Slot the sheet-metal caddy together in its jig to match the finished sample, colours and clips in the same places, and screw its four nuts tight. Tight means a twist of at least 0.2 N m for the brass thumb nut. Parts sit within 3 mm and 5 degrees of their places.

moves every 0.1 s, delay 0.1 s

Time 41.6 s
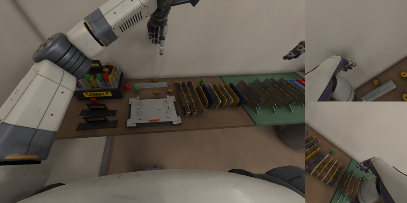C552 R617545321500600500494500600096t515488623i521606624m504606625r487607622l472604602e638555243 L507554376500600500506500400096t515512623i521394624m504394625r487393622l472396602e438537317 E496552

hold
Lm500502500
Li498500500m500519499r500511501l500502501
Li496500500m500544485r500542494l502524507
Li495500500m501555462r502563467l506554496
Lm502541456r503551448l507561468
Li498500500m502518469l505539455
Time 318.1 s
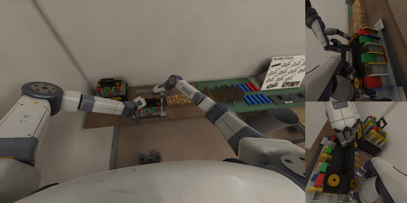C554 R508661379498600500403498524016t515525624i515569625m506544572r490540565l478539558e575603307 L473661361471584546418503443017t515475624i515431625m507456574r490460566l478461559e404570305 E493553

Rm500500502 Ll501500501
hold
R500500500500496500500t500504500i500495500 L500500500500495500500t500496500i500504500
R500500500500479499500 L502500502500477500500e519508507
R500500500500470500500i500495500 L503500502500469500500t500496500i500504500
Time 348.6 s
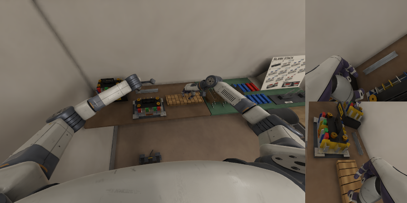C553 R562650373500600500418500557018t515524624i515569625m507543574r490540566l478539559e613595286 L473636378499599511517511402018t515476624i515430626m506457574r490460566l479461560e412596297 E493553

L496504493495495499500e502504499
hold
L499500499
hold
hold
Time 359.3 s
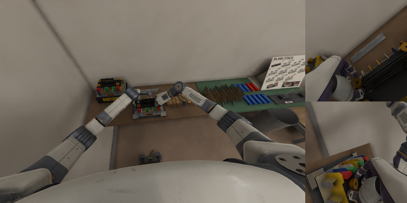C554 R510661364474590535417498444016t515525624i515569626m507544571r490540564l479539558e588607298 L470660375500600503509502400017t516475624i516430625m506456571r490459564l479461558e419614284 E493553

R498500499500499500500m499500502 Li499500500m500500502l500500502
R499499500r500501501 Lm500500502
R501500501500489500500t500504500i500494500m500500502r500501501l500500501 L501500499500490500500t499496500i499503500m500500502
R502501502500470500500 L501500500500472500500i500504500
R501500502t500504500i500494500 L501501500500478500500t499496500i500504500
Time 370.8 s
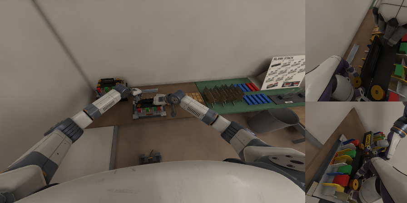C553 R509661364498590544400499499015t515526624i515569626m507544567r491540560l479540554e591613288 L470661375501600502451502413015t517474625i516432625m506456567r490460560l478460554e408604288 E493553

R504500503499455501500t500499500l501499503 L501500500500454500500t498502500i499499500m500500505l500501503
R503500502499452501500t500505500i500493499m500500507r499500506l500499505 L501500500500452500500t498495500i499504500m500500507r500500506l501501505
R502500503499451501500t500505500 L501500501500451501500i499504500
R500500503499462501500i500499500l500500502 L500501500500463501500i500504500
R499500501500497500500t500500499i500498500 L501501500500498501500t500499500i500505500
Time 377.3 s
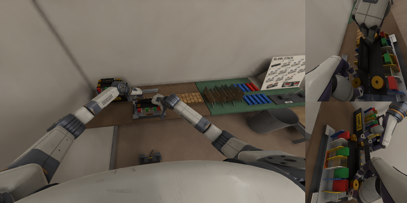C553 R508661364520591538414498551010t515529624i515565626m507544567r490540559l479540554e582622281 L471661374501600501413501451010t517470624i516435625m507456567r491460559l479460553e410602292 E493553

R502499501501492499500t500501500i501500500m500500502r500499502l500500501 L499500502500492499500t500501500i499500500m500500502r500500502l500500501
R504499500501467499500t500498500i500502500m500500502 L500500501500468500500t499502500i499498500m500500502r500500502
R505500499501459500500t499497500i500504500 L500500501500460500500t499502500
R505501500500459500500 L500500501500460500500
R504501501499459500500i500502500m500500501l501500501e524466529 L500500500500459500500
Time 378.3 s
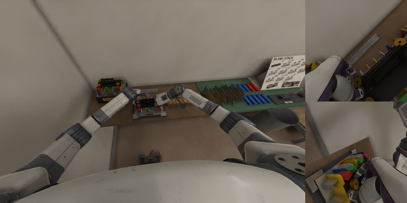C553 R510661364477590537414499449016t515525624i516569625m507543572r490539563l478540557e590607297 L470661375500600502501502400014t516474624i515433625m507456569r491460561l479460555e415611286 E493553

R500499503499471501500t500504500i500495500 Lt500489498i502511497m500500499r499499499l500499500
R499499500499509501500t500505500i499500500 L500501500500509501500t500501500i499500500m499500502r500500502l500500502
R499500497500537500500t499505499i500494499 L500500499500537501500t502496499i500503499m499500501r500500501l500501501
R498499496500547500500t500509498i501489497m500500498r500500497l501501498 L500500498500547500500t502490498i501507499m500500499r500500499l500500499
R496499497500547500500t501512496i502485495m501500497e524513470 L500500499500548500500t501488497i502511497
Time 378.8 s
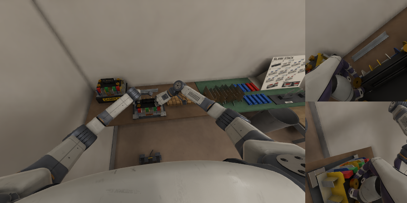C553 R510661364476590536414498448010t514530625i515566626m506543574r491540566l478539559e586605300 L470661375499600503503503400011t516472624i515435625m506457573r490460565l479461559e420614285 E493553

R496499499501545501500t502512496i502486496l501501497e511518471 L500500500499546499500t500490498i502512497m500500497r500500497
R496499500501543501500t503514496i502486496m500500497r499500497e499522472 L500500500499544499500i502513496m500500497r500500497l501499498
R496498500501541501500m500500497l500500498e487526474 L500500500500542499500t500490498m500500497l501499498
R497498500501540501500m500500497r500500497l500500498e475530474 L500500500500541499500m500500497r500500497l500499498e497479517
R497499501501540500500m500500497r500500497l500500498 L499500500499541499500t500489497m500500497r500499497l500500498
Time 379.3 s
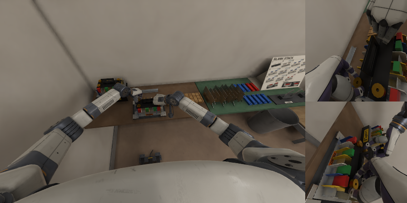C554 R509662364508590542403498524009t515530624i516565625m507543569r490540561l479540555e590615286 L470661375501600502431502428010t516471624i516436625m506456568r490460560l479459555e408603289 E493553

R497499502501541500500 L499500500500540500500
R498498501501526500500t501507498i501492498r500500499 L500500500500525499500t500494498i501507498m500500499r500500499l500500499
R501498500501494499500t500501500i500499500m500500501r500500501l500500501 L500500500500494499500t499500500i500501500m500500501r500501501l500500501
R502499499501468499500t500498500i500502500m500500502 L500500499500469500500t500502500i500498500m500500502e486514482
R504499498500459500500t499496500i500504500 L500500499500459500500t500503500i500497500e488520478
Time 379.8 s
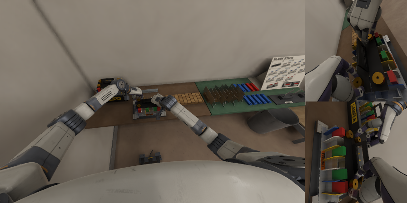C554 R509661364521590538414498552010t516529625i516566626m507543567r490540560l478540554e578625278 L471661375502600501412502452011t516472624i516435625m506456566r490460559l478459553e412599295 E493553

R504500499499458500500i500504500r500500501 L501500500500458500500r500500501
R504501500499458500500e524466529 L501500501500459500500
R504501502499458500500t500498500i500501500m500500501r500500502l500500501e510474525 L500500501501459500500
R505501502499457500500i500499500m500500503l501499502e496482525 L500500500501457500500
R504500502499454501500m500500504r500500502l501499503 L501500500501454500500m500500503r500500502l500500502
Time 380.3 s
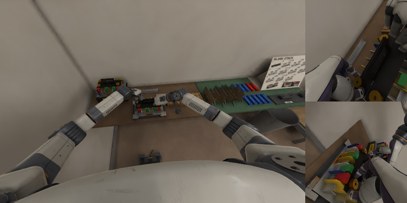C554 R510661364490590542402499480016t515525624i516570626m507543569r490540562l478540555e593609292 L470661375501600502469502405015t516474624i516432625m506456567r490460560l478459554e410608286 E493553

R503500502499451501500t500506500i499494500m500500505r500500504l501499504 L501499501500452500500t499497500i499503500m500500507r500500506l501502506
R502500503499450501500t500506500i499499500l500500503 L501500500500451501500
R500499502499471501500 Li500504500
R498499499499509500500t500505500 L500501500500508501500t499500500i500501500
R497500496500537499500t500503499i501493499 L499501499499537501500t500495499i501505499m500500499r500500499l500499499
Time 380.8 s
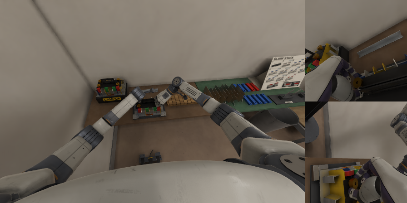C554 R510661364466590527434498425011t515530625i515569626m507543574r490540566l479539560e581603305 L471661374499600503533503406012t515473624i515435625m507456574r490460566l479461560e426616284 E493553

R497499495500547500500t501507498i502488498m500500498r500500498l500500498 L499499498500548500500t500490497i501509497m500500497r500500497l500500497
R496499496500547501500t502512496i502484496m500500497r500500497l501500497e524513469 L500499499500548500500t500488497i501512496l501500497e463480505
R496499498501545501500t503513496m500500497e512518471 L500500500500546500500i502514496m500500497r500500497l501500497
R496499499501542501500t503514496i502485496m500500497r500500497l501501497e500522473 L499499500499543499500m500500497r500500497l501499497
R496499499501541501500m500500497r500500497e487527473 L498499500499542499500m500500497
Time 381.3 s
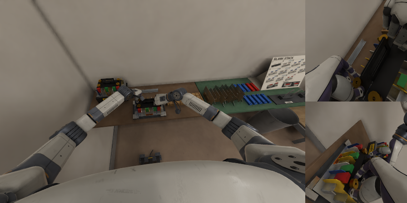C554 R510661364497590543400499495009t515530624i515566626m507543572r490540563l479539557e592610291 L471661374500600502455502411011t516471624i515435625m507456570r490460562l479461556e411608286 E493553

R496499499501540501500m500500497l500500498 L499499500500541499500i502512497m500500497r500500497l500500498
R496499500501542500500m500500497r500500497l500500498 L498499501500542499500m500500497r500500497l500500498
R496499501501543500500 L498499501500542499500
R498498501500525500500t501507498i501493498m500500499r500500499 L499499501500524499500t499495499i500506498m500500499r500500499
R500499499500491499500t499500500i499500500m500500502r500500502l500500501 L500499500500491499500t499500500i500501500m500500502r500500502l500500501
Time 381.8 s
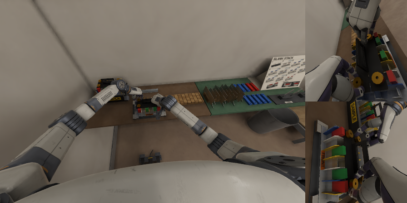C553 R509662364525590535421497562009t515530624i515566626m507543567r491540559l479540554e578625278 L470661375502600501407502463011t517471624i516435625m507456566r491460558l479460553e412599295 E493553

R502499498501466499500t500498500i500502500m500500502r500500502 L500500500500467500500t500502500i500498500m500500502r500500502e485515481
R503499498500459500500t499496500i500505500 L500499499500459500500t500502500e489520478
R504500499499459500500t500496500 L501499499500459500500
R504501501499460500500t500497500i500503500e522467528 L501500501500460500500
R505501502499459500500m500500502r500500502l500500502e509475525 L500501501500459500500
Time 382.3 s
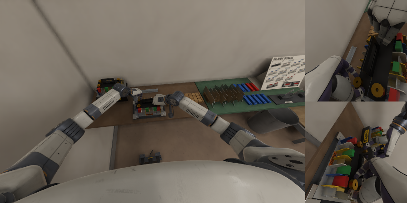C553 R509661364502590544400499508016t515525625i515570626m507543569r491540561l479540555e591614287 L470661375501600502443502418014t517473624i516432625m507456568r491460560l479460554e408605288 E493553

R504501502499458501500i500499500m500500504r500501503 L500500501501458500500
R504500502499454501500r499501503 L501500500501455500500
R502500502499452501500t500505500i500493500m499500503r499500504l501499503 L501500500500452500500t498496500i499504500m499500506r499500506l500501506
R501499503499451501500 L501500500500451501500
Rt500505500i500493499 L501501500500472501500i500505500l500500504
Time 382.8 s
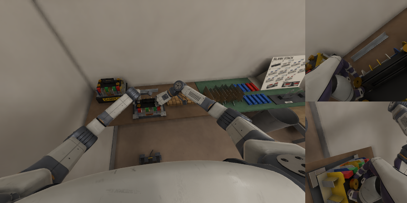C553 R510661364470590532424498435013t515527625i515568626m506543573r490540565l479539558e587605301 L470661375501600503519502402013t516473624i515434626m506457571r490461563l479461557e420615284 E493553

R498499500500509500500t500501500l500500501 L500501500500509501500t501497499i500503499r500499501
R497500497500537499500t500505499i501491498r500500499 L499501500499537501500t503492498i501508497m500500498r500499498l501499498
R498499496500546500500t501510497i502487496m500500497r500500497l500500498 L499500499500546501500t503487496i502511496m500500497r500500497l501500497e461486501
R497500498500545501500t502513496i502484495l501500497e524511472 L500500499500546500500r500500497l501500497
R497500499500543501500m500500497r500500497e511517472 L500500500499544500500t499489497i502512497m500500497r500500497l501500497
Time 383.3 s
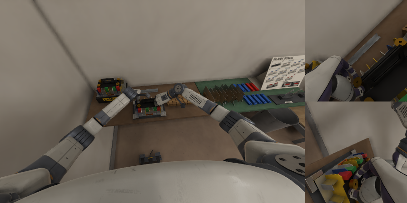C553 R510661364483590539407498463010t514529624i516565626m506543572r490540565l479539558e590606298 L470661375500600503486503401010t517470624i515435625m506456571r490460564l479461557e417614284 E493553

R497499499500541501500t503513496i502485496m500500497r500500497l501501497 L501500500499542499500m500500497r500500497
R497499499501541501500t502513496m500500497r500500497e489527474 L500500500500542499500m500500497r500500497l500500498
R496499500501541500500m500500497r500500497l500500498 L500500500500542499500m500500497r500499497l500500498
R498499500501530500500m500500497r500501497l500500498 L500499500500536499500
L500499500500527499500m500500497r500499497l500499498
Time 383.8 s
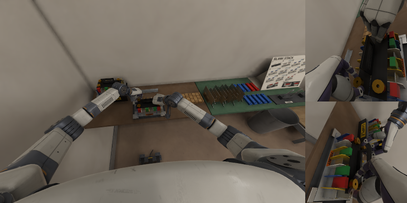C554 R509661364512590541406498534010t515529624i516564626m506544568r490540560l479539554e588617284 L470661375501600502422502437010t517471624i515435625m506456567r490459559l479460554e408603290 E493553

Rm500500497r500501497l500501498 L501499500500515499500
Rt501510498i501488497m500500497l500501498 L501499500500506500500m500500497r500499498l500499498
Rt500506499i500492498m500501498r500501498
Rr500502499l500501500
Rt500505499i501492498m500501501r500501500 Lt499490497i501510497m500499499r500499499l500499500
R500499500500501500500t500503499i500497499m500500501 L500500500500494500500t500496499i501505499m500499500e495497500
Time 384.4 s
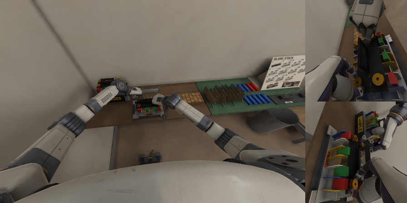C554 R509661364515590541408497539011t515529624i515565626m506544564r490542557l478541552e585620282 L471661375502600502412503453010t517471624i515436625m506456563r490458556l478459551e411601293 E493553

Rt501500500i500501500m500499500r500499500l500499500 L500500500500487500500t500501500i500499500m500500501r500501500l500500501
R501499499500490500500t500498500i500503500 L500500499500476500500t500502500i500497500m500501501r500501501l500501500e492508490
R502500499500474500500t500496500i500504500 L500500499499467500500t500502500i500497500
R504500500500463500500t500496500i500504500 L501500500500462500500
R505501501499460500500i500504500m500500501r500500501l501500501e516470527 L501500501500460500500
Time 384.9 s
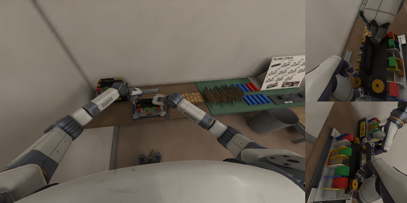C553 R509661364508590543403498523014t515526624i515568626m506544564r490541557l478540552e590616285 L471661375501600501431502428014t516473624i515433625m506456564r490459557l478459551e408603290 E493553

R505500502499460500500t500499500i500501500m500500505r500499502e502479523 L501500500500459500500
R504500502499457500500m500500506r500499506l501499505e489486524 L500500500500456500500t500501500i500499500m500500504r500500503l501501502
R503499502500453501500t499506500i500492499m500500509r500499508l501499507 L500500500501453500500t499497500i500504500m500500511r500501509l501502508
R502500502499451501500 L501501500500452501500m500500510
R501500503499455501500t500505500i500493500l500500503 L501500500500456501500
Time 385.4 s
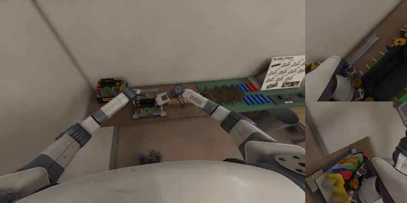C553 R510661364477590537413499450016t515525624i515570626m506543570r490540563l479539557e589605299 L470661375501600502501502400015t516474624i516432625m506457568r490459560l479461554e416612285 E493553

R500499501499485500500t500505500i500499500 L501501500500486501500t500499500i500502499
R498500498499523499500t500502499i501495499 L500501500500523501500t501494499i501506498m500500498r500500499l500499499
R498500496500542499500t500507498i502490497m500500498r500501498l500500498 L499500498499542501500t501489497i501510497m500500497r500500497l501500497
R497499496500546500500t501510497i502485496m500500497r500500497 L499499498500546500500t500488497i501510497m500500497l501499497
R496499498500545501500t502512497i502486496m500500497l501500497e520513472 L499500499500545500500i501512497m500500497r500500497
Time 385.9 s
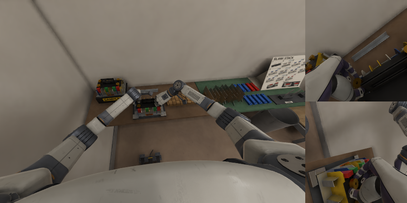C553 R510661364476590535416499446010t514530624i515566626m506543574r490540565l479539559e588605299 L471661375500600502504502400011t517472624i516435625m506456573r490460564l479461558e418613285 E493553

R496500499501542501500i502486496m500500497r500500497e508518473 L498500500499543500500t498491498m500500497r500500497l501500498
R496499500501540501500t503512497m500500497r500500497l501501497e497522474 L498500500499541500500i502513497m500500497l500500498
R496499500501540501500m500500497r500500497e485528474 L498500500500541499500t498490497m500500497r500500497l500500498
R496499501501541500500m500500497r500500497l500500498 L497500500500541499500m500500497r500500497l500500498e498479518
R496499501501541500500m500500497r500500497l500500498 L497500501499540500500
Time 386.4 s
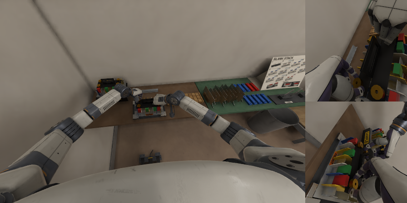C553 R509661364506590543402498519009t515530624i516565626m506544569r490540561l479540555e590615286 L471661375501600502434502425010t517471624i515436625m506456568r491460560l479460554e408603289 E493553

R497499502501541500500i501487496 L498500502500540500500i502512496m500500498l500500498
R499499501500520500500t501506499i500494499m500500499r500500499 L499499501500520499500t499496499i501506498m500500499l500499500
R501499500500487499500t500499500i500501500m500500502r500500502l500500501 L499500501500487499500t499500500i500499500m500500501r500500501l500500501
R503499499500464499500t500498500i500502500r500500502 L499500501500465500500t499502500i499497500e486516480
R504500499500458500500t499496500i500504500 L500500500500459500500t500503500i500497500
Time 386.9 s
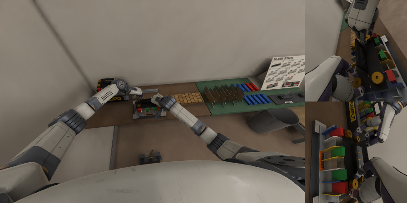C554 R509661364522590537417498555010t515529625i516566626m507543567r491540559l479540553e579624279 L471661375502600501411502455011t517472624i516435625m507456566r491460558l479460553e411599295 E493553

R504501499500459500500 L501500500500459499500t500503500e497519482
R504501500499460500500 L500500500500460500500t500501500m500500501
R504501502499460500500t500498500m500500501r500500502l500500502e507476525 L500500500500460500500t499501500i500499500m500500504r500500503l500500503
R504500503499457501500m500500504r500500503e493485523 L501499501501458500500i499499500m500500505r500500504
R503500501499454501500t500502500i499497500m500500506r500500504l500499505 L502500500501454500500t498500500i499500500m500500506l500500503
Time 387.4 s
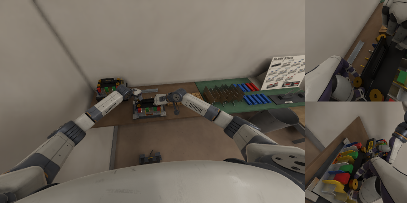C553 R510661364493590543401499486016t515525625i516569626m507544568r491540560l479540554e594608293 L470661375501600502464502407016t517474624i516431625m507456568r491460560l479461554e410608286 E493553

R503499502499451501500t501506500i500493500r499500504 L501500500500451501500t498496500i499504500r499500504l500500504
R501499503499451501500i500498500 L501500500499452501500
R500499502499475501500t500506500i500499499 L500501500500476501500i500505500
R498499500499513500500t500503499i501493498 L500501500500513501500t501500500i500501500
R497500496500538499500t500506498i501487497m500500498r500501499l501500499 L499501499499538501500t502495499i501506499m500500499r500500499l501500499e465491498
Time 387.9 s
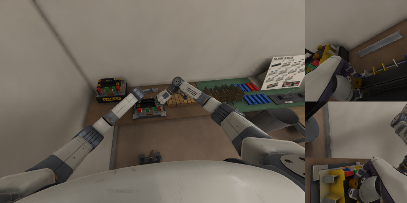C554 R510661364465590527436498423011t516529625i515568626m507544574r490540565l478539559e581602305 L471660375500600503534503406013t514473624i515434626m507457574r490460566l478461560e427616284 E493553

R497499496500545500500t501510497i502483496m500500497r500500497l501500497 L499500498500546500500t501489497i501509497m500500497r500500497l501500497
R497499498500545501500t502513496m500500497e523511472 L499500499500546500500t501487497i502512496
R497499499500543501500t504514496m500500497r500500497l501500497e511516473 L500501500499544500500t500490497m500500497r500500497l501500497
R497499499501541501500m500500497r500500497l501501497 L501500500499542500500t499490497i502513496m500500497r500500497l501500498
R497499500501541500500m500500497 L500500500499541499500m500500497l500500498
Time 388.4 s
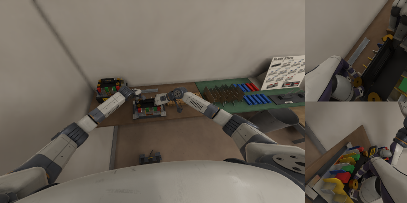C554 R510661364492590542401498486010t513529624i515564626m507544571r490540562l479539556e593609292 L471661375500600502463502407010t517471624i515436625m507456571r490460563l479461557e411609286 E493553

R497499500501540500500m500500497r500501497l500500498e475532474 L500500499499541499500m500500497r500500497l500500498
R497499501501541500500m500500497r500501497l500500498 L500500500500541499500m500500497l500500498
R497499502501543500500 L500500500500542499500t499490498i502512497m500500497r500499497l500499498
R499499501501528499500t503507498i501492498r500500499 L500499500500527499500t499494499i501507499m500500499r500500499l500500499
R501499500500495499500t500501500i500499500m500500501r500500501l500500501 L500500499500494500500t499500500i500501500m500500502r500500501l500500501
